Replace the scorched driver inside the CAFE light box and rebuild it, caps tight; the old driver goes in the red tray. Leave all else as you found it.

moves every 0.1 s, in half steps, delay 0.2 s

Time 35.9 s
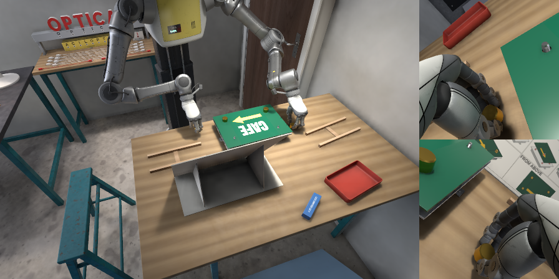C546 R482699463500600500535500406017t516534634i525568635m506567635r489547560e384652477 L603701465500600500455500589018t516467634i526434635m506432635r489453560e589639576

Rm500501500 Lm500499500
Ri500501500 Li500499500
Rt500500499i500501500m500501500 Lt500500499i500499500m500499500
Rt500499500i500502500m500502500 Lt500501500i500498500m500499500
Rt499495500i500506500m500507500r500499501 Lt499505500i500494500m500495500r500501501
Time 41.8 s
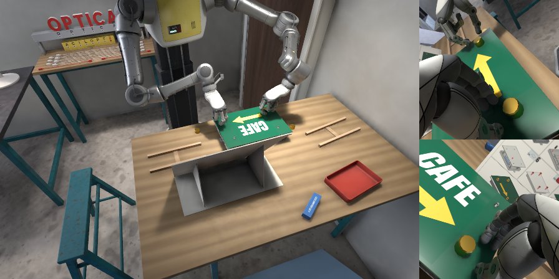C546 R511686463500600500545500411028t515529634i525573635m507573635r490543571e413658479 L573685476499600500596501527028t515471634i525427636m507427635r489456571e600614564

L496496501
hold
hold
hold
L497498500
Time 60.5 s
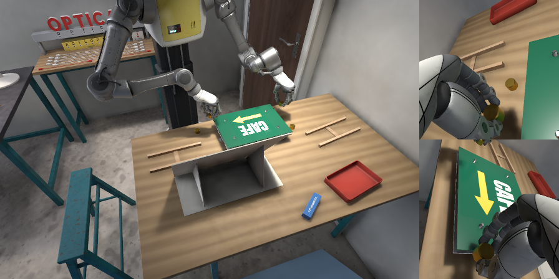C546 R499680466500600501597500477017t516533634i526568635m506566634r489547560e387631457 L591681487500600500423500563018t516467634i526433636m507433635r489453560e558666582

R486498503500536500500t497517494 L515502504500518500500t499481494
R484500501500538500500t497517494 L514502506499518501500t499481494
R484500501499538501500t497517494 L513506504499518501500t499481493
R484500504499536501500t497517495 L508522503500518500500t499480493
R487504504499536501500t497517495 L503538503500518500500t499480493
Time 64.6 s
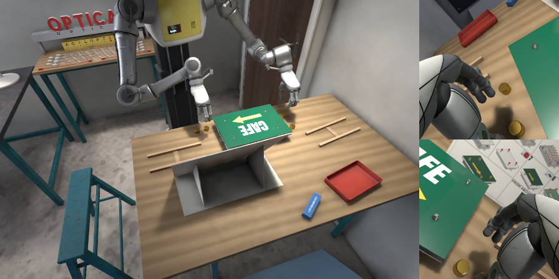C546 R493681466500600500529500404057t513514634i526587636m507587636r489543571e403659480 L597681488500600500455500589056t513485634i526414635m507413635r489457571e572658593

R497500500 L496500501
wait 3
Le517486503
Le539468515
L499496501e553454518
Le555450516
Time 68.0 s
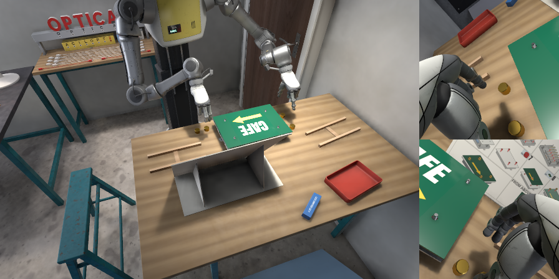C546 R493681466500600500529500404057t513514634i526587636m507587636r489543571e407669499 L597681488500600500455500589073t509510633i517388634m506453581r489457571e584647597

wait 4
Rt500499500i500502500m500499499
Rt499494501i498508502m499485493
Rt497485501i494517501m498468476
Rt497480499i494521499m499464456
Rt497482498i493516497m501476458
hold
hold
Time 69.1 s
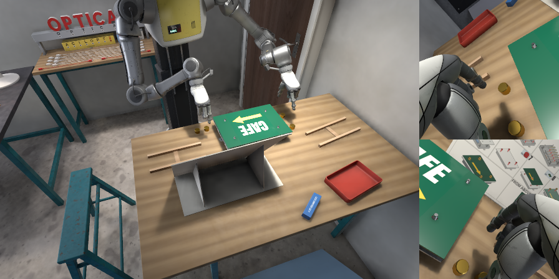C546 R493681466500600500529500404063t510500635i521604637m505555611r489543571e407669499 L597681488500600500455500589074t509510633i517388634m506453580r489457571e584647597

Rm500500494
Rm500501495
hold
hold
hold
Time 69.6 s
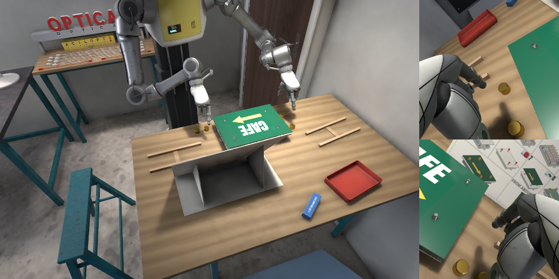C546 R493681466500600500529500404073t509490633i516612634m506547581r489543571e407669499 L597681488500600500455500589074t509510633i517388634m506453580r489457571e584647597

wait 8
R500498489502502493500t501506501i500497501 L500498494497502506500t501494501i500509502
R502498476504502485500t501508501i500494501 L503498486494504514500t501492501i499510502
R503500463506502477500i500491501 L505498476491504522500
R506500452509502472500t501505500i500495500 L506498469490506527500t501496500
R506500446510504468500t500501500i500499500 L509498466488506531500t499500500m500500499
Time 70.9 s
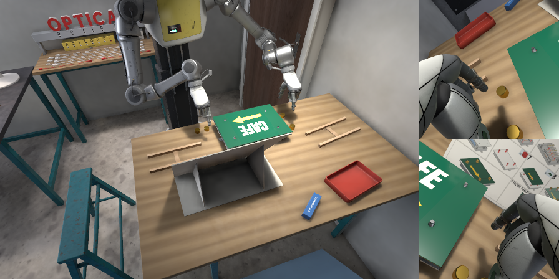C546 R494681463507600503528501404065t510496634i517607636m506547580r489543571e406669499 L597681485493600498456499590063t510503634i516396636m506453580r489457571e584647597

R508500445509504466500t500502500i500499500m500500499 L510498468487506532500t499500500r500500499
R508498445508504465500i500498500m501500500e473498501 L509498466487506532500t500499500m501500500r500500501
R508498445509504463500t500502500m500500499 L509498466487506532500i500499500m500500499r500499500
R506502446509504466500t500502500r500500499 L509498466487506529500r500500499
R506506452509504469500t500501500m500500501r500500501 L508504470488504528500
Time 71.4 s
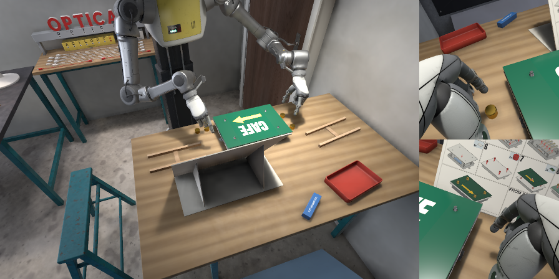C546 R498681449535593511526502403059t510500634i517602635m507547580r489543571e399669499 L599681476464593488462497593060t510501634i516397636m507453580r489457571e586644592

R503516466506504475500t500499500m500500501 L505514479491502522500m500500499r500500499
R502526482503502483500t500499500r500500501 L500526489494502514500
R507532496502502490500 L492530494496502507500
R514532503 L482532495
R520536509 L476536495
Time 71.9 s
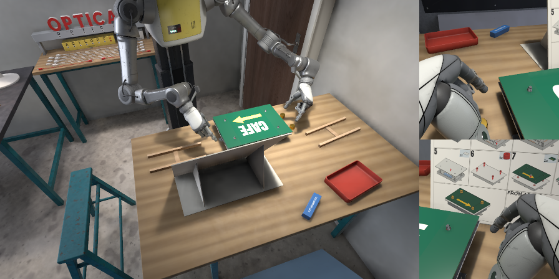C546 R501685440554582516524503403058t510500634i517602635m507547580r489543572e396670502 L599685469445582483466497594060t510500634i516396636m507453578r489456570e586644584

R521538507 L475536494
R518534507 L476532495
R515526507 L479526495
R513514507 L483514497
R513506507 L483504497
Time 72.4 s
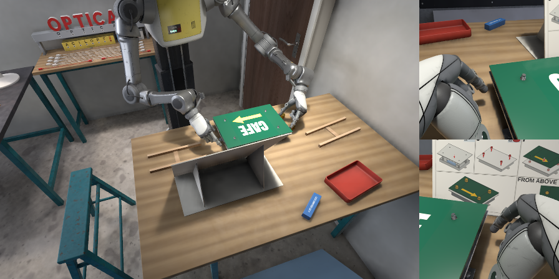C546 R507694441555582516524503403058t510500634i517602635m507547580r489543572e400672506 L594694468445582483467497594060t510500634i516396636m507453578r489456570e582648583

R513500504 L480500497
R513498504 L482498498
R510498504500498500500e507496487 L486498497
R510498504500496500500 L486498497500502500500
hold
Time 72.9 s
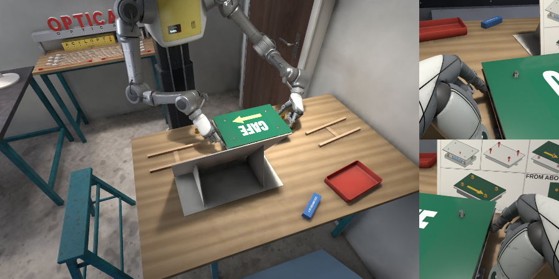C546 R510696442555582516524503403059t510500634i516602635m507547580r489543572e403673507 L591696467445582483466498594060t510501634i515396636m507453578r489456570e580650582

L487496498
R506488506 L487488498500500500500
R506478506t500502500 L489480497
R504468504 L489470497
R504464504 L487464498
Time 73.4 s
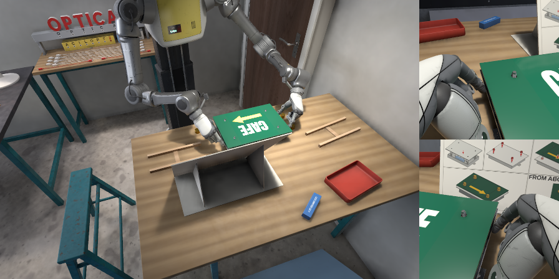C546 R511695442554582517526503403060t510499634i515602635m507547580r489543572e403672506 L590695467446582484468498595061t510501634i514396636m507453578r489456570e580650582

R506460506i502500501 L489458500
R506456506i503500501 L490458498
R504458504t500502501 L489460497
R506464503 L489464497
R506476503i503500500 L489476497
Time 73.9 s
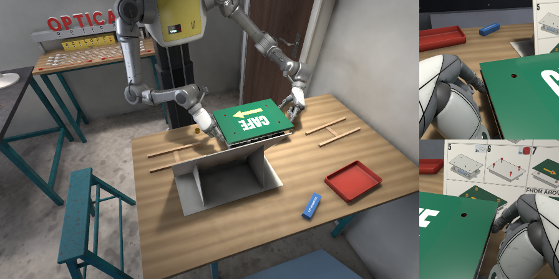C546 R511687443554582517526502403059t510499633i515603636m507547580r489543572e403671503 L590687467446582484468498595061t510501634i514396636m507453578r489456570e582648583

Rt500501500i502501500
Ri501500500m500500499r500500499
R506494506
R503494506m500500498r500500498 L486494497
R489494500t500502500 L472494494
R472494491 L455494488
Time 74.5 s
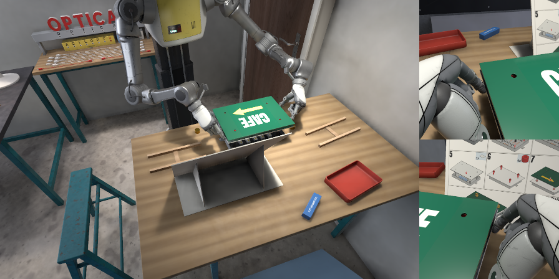C546 R511683442554582517526503403060t510499634i515603635m507547579r489543571e404671502 L590683466446582484468498595061t510501634i514396636m507453578r489456570e584647584

R454494484500498497500 L435494482499498501500
R438494476e444486482 L420494478499496501500
R425494472501498499500e434482481 L406496474500496500500
R417496469501496499500 L399496473501496501500
R416496468 L396496473499496501500
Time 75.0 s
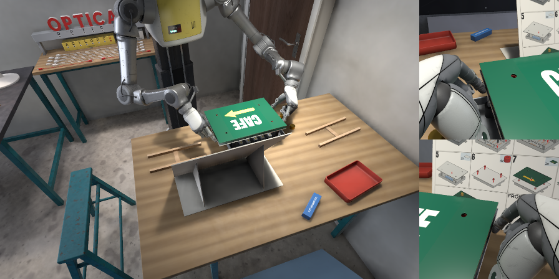C546 R499683437554582517527502404059t510500634i515603635m507547578r490543569e395669500 L578683463446582483467498594061t510501634i514396636m507453578r489456570e580650583

R416496468500498500500 L396496473499496501500
R416494468500498500500 L396496473499496501500
R416494468500498500500 L396494473499496501500
R416494468501496499500 L396496473499496501500
R416494468 L396496473500496500500
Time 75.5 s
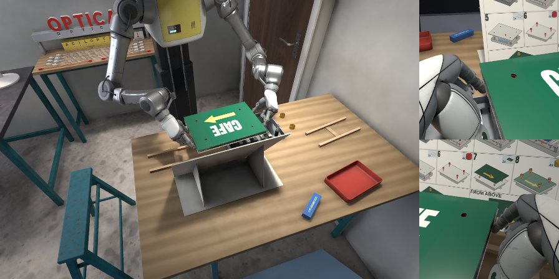C546 R475684428554582519530502405059t510499634i515603635m507547578r490543569e374662497 L553683456446582481464498593061t510501634i514396636m507453578r489456570e568659577

R414494469500498500500 L396496473500496500500
R417494469499498499500 L397494472499496501500
R417494469500498500500 L399494473499496501500
R417494469500498500500 L397494474499496501500e437512461
R417494469500496500500 L397494474499496501500e464500460
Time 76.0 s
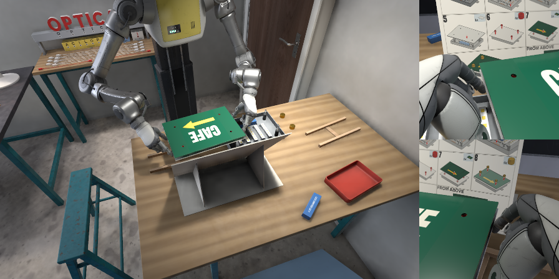C546 R451684418553582521534502406059t510499634i515603635m507547578r490543569e356651496 L528683449447583479460498592061t510501634i514396636m507453578r489456570e553666569

R418494470 L399494473499496501500e494486456
R418494470500498500500 L399494473500496503500e505478448
R420496469500498500500 L400496474500496503500e504474443
R420498469501498499500 L401498476499496501500e495476441
R425504472501498499500 L404504476499496501500e470488449
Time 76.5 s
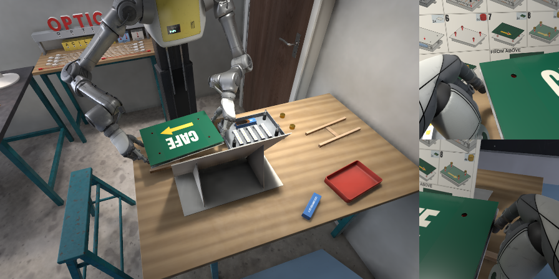C546 R427684409552582523537503407059t510500634i514603635m507547578r490543569e342636494 L503683442448582478458497591061t510502634i514396636m507453578r489456570e547665559

R441522479500498500500 L424522482499496501500e452502468
R462540487 L445540489e451508486
R486552497 L469554494e462512498
R503552503 L486554500e473510504
R508546506 L493546501e480508505
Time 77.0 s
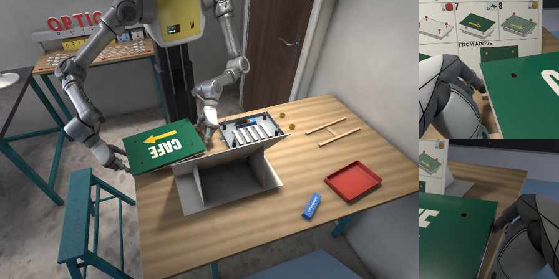C546 R410691402552582524539503408059t510499634i515603635m507547578r490543569e339631492 L485691437449583477455498589061t510502634i514396636m507453578r489456570e541663550

R508532506 L493530501
R507524507 L492522500
R506516506 L493514501
R504506504 L497506503499498501500
R501498501500504500500i501499500 L501500504499496501500
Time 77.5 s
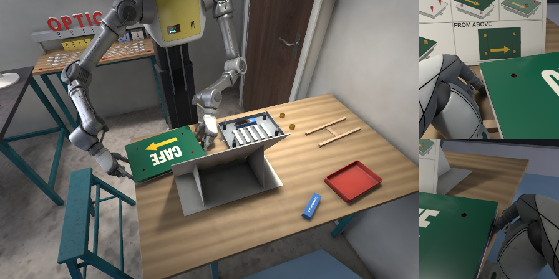C546 R410702402552582524539503408059t510500634i515603635m507547578r490543569e343636493 L485702436449583476455498589061t510502634i514396636m507453578r489456570e537665552

R497496500t500499501i501501501 L507498507t500501500i502499500
R492496497t499494501i501506500m500500501r500500501 L511498509t499505500i501495499m500500501r500500501
R487492496t499492500i501508499m500500502r500500502 L515494507500498500500t499508500i501493499m500500502r500500502
R486484494t499493499 L517486509
R483466494 L518466510
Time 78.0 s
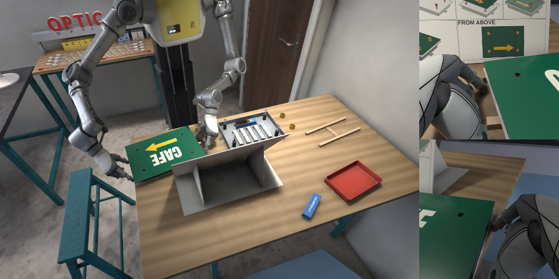C546 R408702401552582524537503407065t510496634i516607636m507547579r490543570e344637493 L487702438449582475454498589065t510504634i516393635m507453579r489456570e537666554

R482446493 L520448512e531488495
R479430493 L522432512
R479424493 L524426513
R482434495 L520436512
R486454497 L514454509
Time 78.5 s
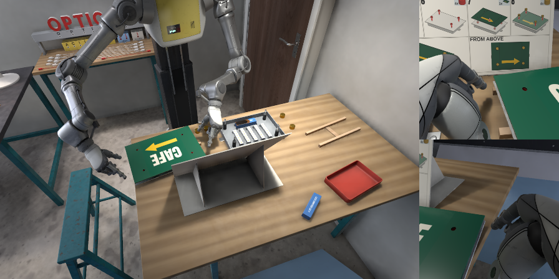C546 R403690398552582523537503407071t509491633i517609635m507547580r489543571e340631492 L492690440449582474453498588072t509509633i517389635m507453580r489456572e543665555

R493476498 L507474504
R499490501 L503490503
hold
hold
hold
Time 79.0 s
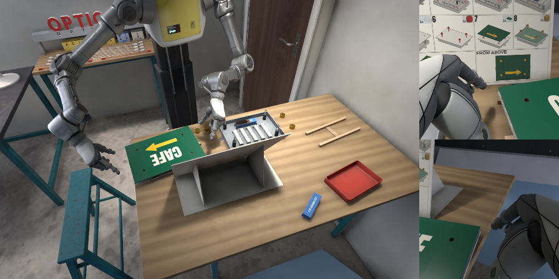C546 R401682397552582523537503407071t509491633i517609635m507547580r489543571e337626491 L494682441449582475453498588072t509509633i517389635m507453580r489456572e547663554

hold
R503496503 L503500503
hold
R503496503 L501498504
hold
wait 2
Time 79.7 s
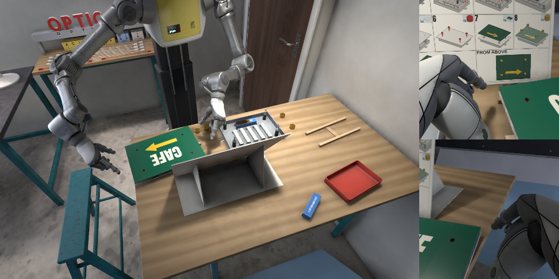C546 R401682398552582523537503407071t509491633i517609635m507547580r489543571e336626491 L495682441449582475453498588072t509509633i517389635m507453580r489456572e547663554

Lm500500501
Lt500501500i502499500m499499512
Li506499500m498485537
Li507499500m499461550
Li507499500m501438540
Lm502449518
Lm502470503
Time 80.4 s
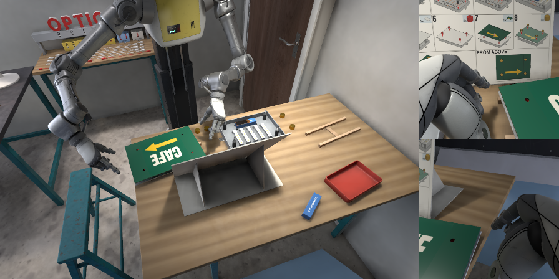C546 R401682398552582523537503407071t509491633i517609635m507547580r489543571e336626491 L495682441449582475453498588084t509510633i523391636m505429626r489456572e547663554

hold
hold
L511492509501502496500t501495501i500501500m500505500
L521484516504502493500t501492501i500505500m500509500
L532484522504504490500t502489501i500507500m500511500
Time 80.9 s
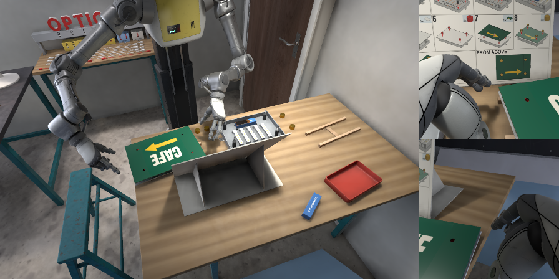C546 R401682398552582523537503407071t509491633i517609635m507547580r489543571e336626491 L495682441449582475454498589104t509509633i526390636m507387636r489456572e547663554

L541488528504504487500t502490500i500505499m500511500e542484506
L550492535504504485500t501491500i500503498m500511500e549480511
L556496538506506483500t501492500i500504499m500511500
L559496538506506483500t502491500i500507500m500511500
L560496539506506483500t501491500i500509500m500511500
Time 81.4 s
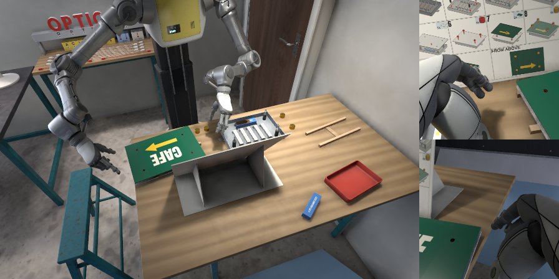C546 R401682398552582524537503407071t509491633i517609635m507547580r489543571e336626491 L506680448458589480456500590076t511494634i525400636m507405636r489456572e556659556

L559496541506506483500t501492500i500510500m500511500
L559498541509506483500t501491500i500510500m500507500
L560498539509506483500t501491500i500510500m500505500e551470521
L560496539507506482500t501492500i500510500m500504500
L560498542507508482500t500497500i500506500
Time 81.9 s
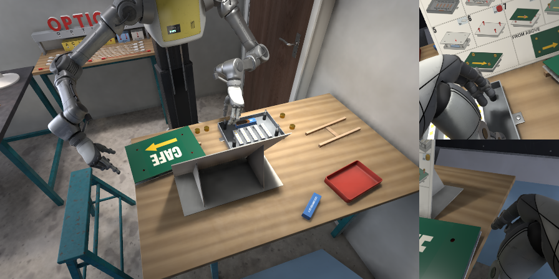C546 R401682398552582523537503407071t509491633i517609635m507547580r489543571e336626491 L522680459472595488461500592048t513481634i525414636m507420636r489456572e569654563

L560500542507506482500i500502499
L560500539506506483500t501490498i500506499m500505499r500500498
L556506538506506483500t500499500i500502500m500500499r500501500
L543524530506506483500m500499500
L528540520507506485500r500500501
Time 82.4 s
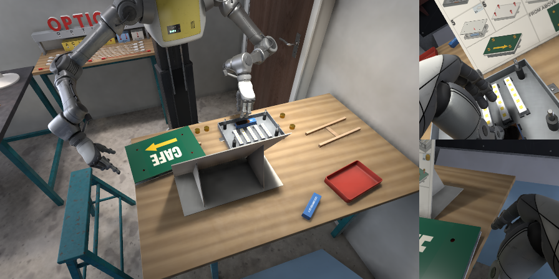C546 R401682398552582523537503407071t509491633i517609635m507547580r489543571e337626491 L539680469487599494467501594031t515472634i525424635m507425635r489456571e580647571

L514548512506504486500e500502503
R500498503 L507548507504502490500
L504542504502502493500
L501534504
L500526503
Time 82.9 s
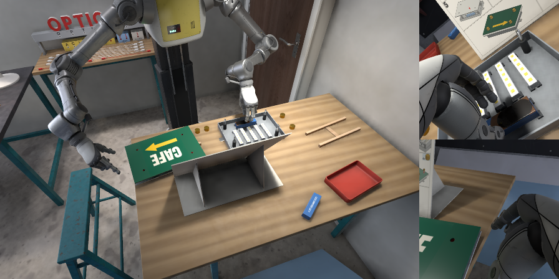C546 R401682398552582524537503407071t509491633i517609635m507547580r489543571e337626491 L545691473499600500471500596036t514475635i525424636m507423635r489457572e582646575

L500522503500500500500
L501518501
L501516501
L500510503t500501500
Lt500502500
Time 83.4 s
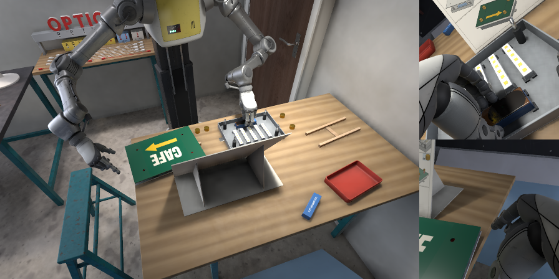C546 R401682398552582523537503407071t509491633i517609635m507547580r489543571e336626491 L545698473500600500471500596035t515474634i525424636m507423635r489457572e580649576

hold
Lt500499500i500502500m500502500
Lt501497500i500506500m500505500
Lm500505500
Lt500497501i500501500m500502500
Lt500501500i500503499
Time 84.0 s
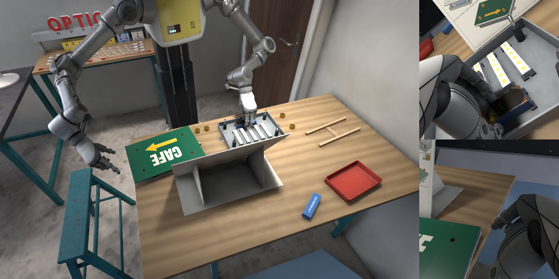C546 R401682398552582523537503407071t509491633i517609635m507547580r489543571e336626491 L545699473500600500471500596029t515471634i525426636m507426636r489457572e580649576

Lt502479493i499513496m499511495r500500498
Lt505459480i497524491m499522490r500500497
Lt508447468i496532487m499529485r500500497
L500496503t508449469r500500497
L503488503t507449469i498532487r500500497
L504478504t507449469r500500497
L503464503t507449469r500500497
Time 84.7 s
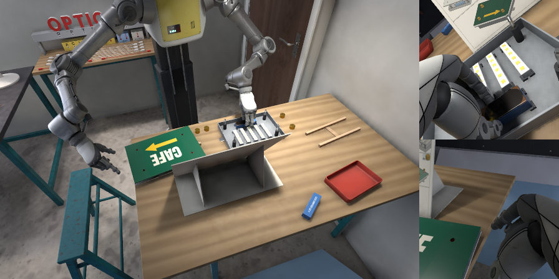C546 R401682398552582523537503407071t509491633i517609635m507547580r489543571e336626491 L544699473500600500472500596023t516467633i517428635m501428635r489457568e580649576

L501456504t506449469i497530487m505526487r500499497
L500448503t505451472i496527489m505524488r500499497e516480485
L504436501t504454476i497525490m502523490r500499497e522472482
L521434499500496500500t504456478m498521491e526470486
L544444499500494500500t503458479i496523491m501520491r500499498
